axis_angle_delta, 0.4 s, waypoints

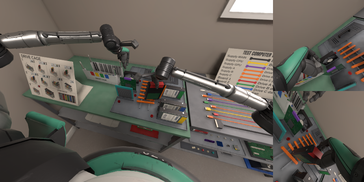R 479 21 172, 8 -17 -98, 93 37 1, 20, tips 15 27 124, 24 62 126, 7 63 125, -10 43 56, -22 41 51. L 529 223 233, 0 0 -100, -100 -3 0, 8, tips 15 -30 124, 15 -63 125, 6 -44 74, -10 -40 66, -22 -39 60. Base. Head 17 49. Camera 88 22 563, 61 19 -77, 28 -96 -1

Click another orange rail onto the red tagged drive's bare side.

right position: 1.4 -2.0 0.1; rotation: 0.05 0.03 -1.00 19.6; gripper: 0.5; thumb: 0.3 2.6 -0.9; index: -0.3 -1.7 -0.6; middle: -0.1 -1.2 -0.6; ring: 0.0 -0.1 0.0; little: 0.1 -0.1 0.1
left position: -0.1 0.0 0.0; gripper: 0.9; thumb: 0.0 0.0 0.0; middle: 0.0 0.0 0.0; ring: -0.1 0.0 0.0; little: 0.1 0.0 0.0
base: 0.0 0.0 0.0
head: 0.0 -0.1
